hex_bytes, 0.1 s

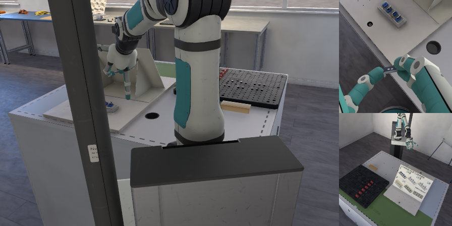R -201 351 1046, -31 72 62, 77 57 -28, 148, tips 0 -118 127, 10 -3 147, 6 8 147, -69 95 129, -22 -9 145. Base. Camera 624, -2 45 89, 100 4 0

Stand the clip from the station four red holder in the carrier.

8048018038008008001438008008008008008008008008008008008008008008008D79277A2
